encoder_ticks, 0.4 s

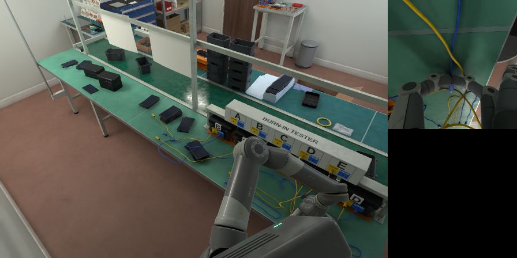R joints 63 69 -63 101 -78 -88 -35, -35 -522 762, 24 3 -97, 8 100 5, 0, tips 0 -14 158, 30 120 161, 0 8 161, -30 121 160. Torso joints 704. Base. Camera -42 220 1868, 49 -55 -68, -76 -65 -3
2765,2832,1336,3196,1164,1047,1652,0,0,-14,158,30,120,161,0,8,161,-30,121,160,704,0,0,2048

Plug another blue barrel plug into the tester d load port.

2781,2794,1311,3197,1138,1018,1657,0,0,-9,155,30,111,169,0,0,156,-30,109,169,705,0,0,2048
